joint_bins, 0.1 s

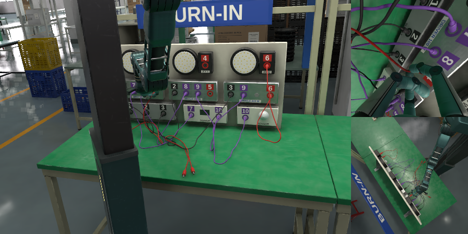R joints -86 24 79 -3 -99 34, 178 525 181, 44 56 -71, 44 55 71, 14, tips 0 30 106, 7 4 147, -7 4 147. Torso joints 830. Base. Camera -232 -895 676, 32 87 -39, 93 -37 -7

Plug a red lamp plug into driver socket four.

128 128 128 128 128 128 31 128 128 128 126 127 126 128 128 128 128 128 128 128
